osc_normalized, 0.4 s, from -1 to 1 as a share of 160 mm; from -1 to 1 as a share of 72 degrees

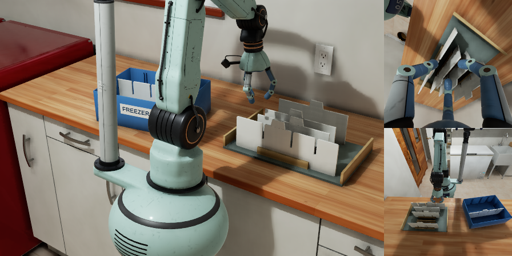R 357 -29 199, 0 -11 -99, 100 3 -1, 46, tips 0 -31 147, 27 15 147, -27 16 146. Base. Camera -988 -792 882, 71 54 -46, 60 -80 -2

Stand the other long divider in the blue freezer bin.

[-0.048, -0.433, -0.054, -0.012, 0.002, -0.009, 0.35, 0.000, 0.000, 0.000, 0.000, 0.000, 0.000, 0.000, 0.000, 0.000, 0.000, 0.000, 0.000]
